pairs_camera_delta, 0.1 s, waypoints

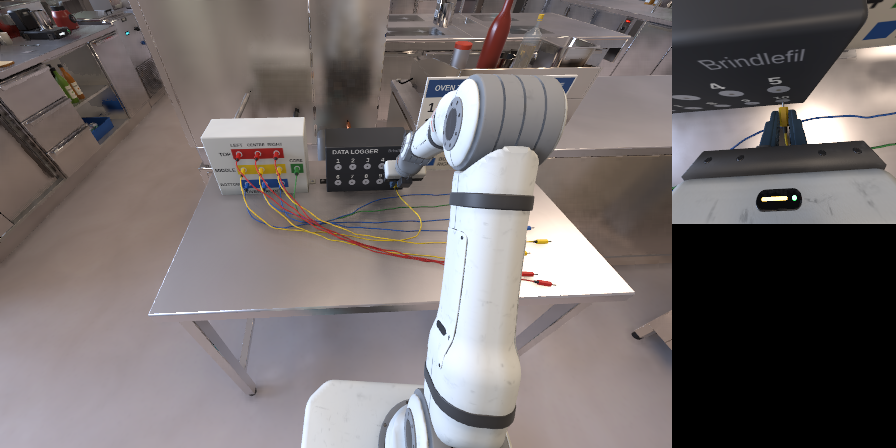R 192 -129 880, -3 24 97, 100 -3 4, 12. Base. Head 3 46. Camera 591, 0 -70 -72

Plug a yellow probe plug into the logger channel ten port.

position x=+1 y=-6 z=+5 rotation rx=+0.4 ry=+0.7 rz=+0.6 grip=-12 | base forward=+0 left=+0 turn_left=+0.0
